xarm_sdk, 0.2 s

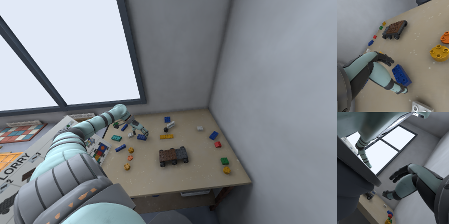R 198 -101 157, 29 82 -50, 17 47 87, 35, tips 13 16 104, 18 63 106, 4 64 105. L 341 543 41, 0 0 -100, -45 89 0, 73, tips 13 3 104, 20 -82 105, 5 -82 105. Base. Head 40 35. Camera 102 58 624, 58 53 -63, 64 -77 -5
right.set_servo_cartesian([197.6, -101.0, 156.6, 120.1, 0.0, 160.5])
right.set_gripper_position(369)
right.move_thumb(12.6, 15.7, 104.4)
right.move_index(17.7, 62.9, 105.6)
right.move_middle(3.7, 63.6, 105.1)
left.set_servo_cartesian([340.9, 542.8, 41.5, 179.7, 0.0, -153.5])
left.set_gripper_position(766)
left.move_thumb(13.0, 3.0, 104.3)
left.move_index(19.8, -82.0, 105.1)
left.move_middle(5.1, -82.3, 105.4)
base.move(0.0, 0.0, 0.0)
head.move(40.0, 35.0)

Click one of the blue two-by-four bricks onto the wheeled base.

right.set_servo_cartesian([197.6, -100.8, 156.6, 120.1, -0.1, 160.5])
right.set_gripper_position(368)
right.move_thumb(12.7, 15.4, 104.5)
right.move_index(17.6, 63.1, 105.6)
left.set_servo_cartesian([342.5, 542.2, 41.0, 179.7, 0.1, -153.5])
left.set_gripper_position(770)
left.move_thumb(13.1, 3.1, 104.3)
left.move_index(19.7, -82.1, 105.0)
left.move_middle(5.1, -82.7, 105.3)
